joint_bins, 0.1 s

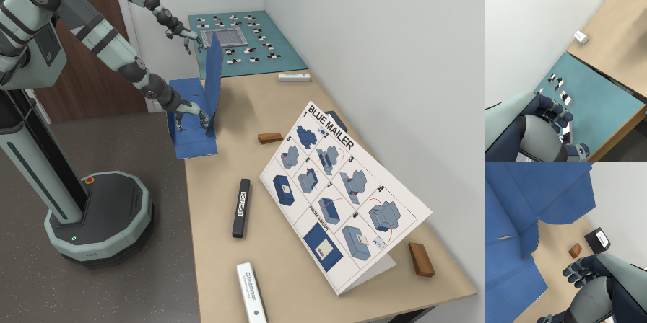R joints 133 10 -9 103 -16 4 -26, 559 -251 908, -1 -1 -100, 96 27 -1, 62, tips 12 2 104, 18 77 105, 3 77 105, -10 77 103. L joints 109 58 48 90 29 16 -57, 597 375 878, 11 1 -99, -99 -8 -11, 35, tips 13 -15 104, 18 -63 105, 4 -63 105, -11 -64 103. Torso joints 719. Base. Camera 598 -1027 1511, 12 69 -71, 99 -16 1

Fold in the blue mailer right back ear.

128 128 128 128 128 128 128 197 128 128 128 128 128 128 128 128 128 128 128 128 120 119 127 103 123 113 127 112 128 128 128 128 128 128 128 128 128 128 128 128 128 128 128 128
